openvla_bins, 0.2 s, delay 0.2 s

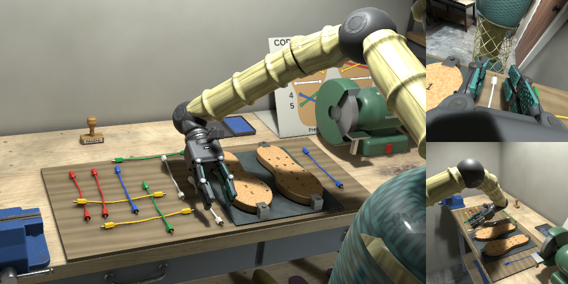R 13 123 1376, 30 79 -54, -92 11 -37, 42. Camera 1652, 8 -89 -46

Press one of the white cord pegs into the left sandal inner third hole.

127 137 128 128 128 128 57
